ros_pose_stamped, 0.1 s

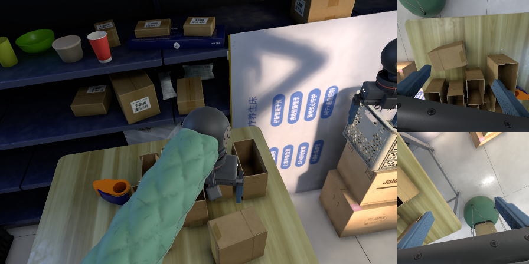R 703 127 393, 0 0 -100, 0 -100 0, 110. L 390 563 419, 0 0 -100, 0 100 0, 110. Camera 25 492 979, 70 17 -69, 15 -99 -9
right_pose: {position: {x: 0.7025, y: 0.1271, z: 0.3931}, orientation: {x: 1.000, y: 0.001, z: -0.001, w: 0.001}}
right_gripper: {position: 0.1100}
left_pose: {position: {x: 0.3896, y: 0.5631, z: 0.4188}, orientation: {x: 0.001, y: -1.000, z: 0.001, w: 0.001}}
left_gripper: {position: 0.1100}

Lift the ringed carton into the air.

right_pose: {position: {x: 0.7032, y: 0.1274, z: 0.4157}, orientation: {x: 1.000, y: 0.000, z: -0.001, w: 0.000}}
left_pose: {position: {x: 0.3903, y: 0.5634, z: 0.4411}, orientation: {x: 0.001, y: -1.000, z: 0.001, w: 0.001}}
